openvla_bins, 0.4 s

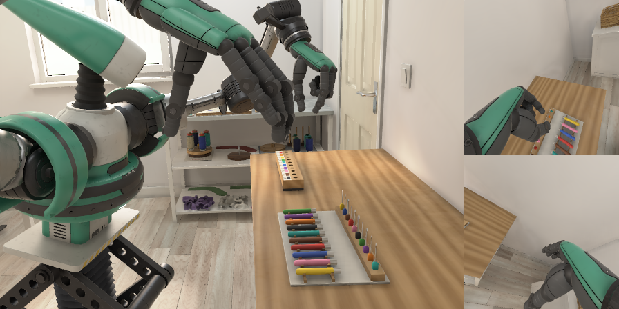R -8 -29 418, 5 96 28, 97 2 -26, 96, tips 15 -12 123, 21 106 124, 4 106 125, -13 107 122, -28 104 102. L 161 -101 855, -10 98 18, -76 -19 62, 8, tips 15 -30 124, 15 -63 125, 6 -44 74, -10 -40 66, -22 -39 59. Base. Camera 522, -5 -96 -28

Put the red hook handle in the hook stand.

128 128 128 128 128 128 255 128 128 128 128 128 128 128 128 128 128 128 128 128 128 128 134 171 150 115 176 159 23 128 128 128 128 128 128 128 128 128 128 128 128 128 128 128 128 128 128
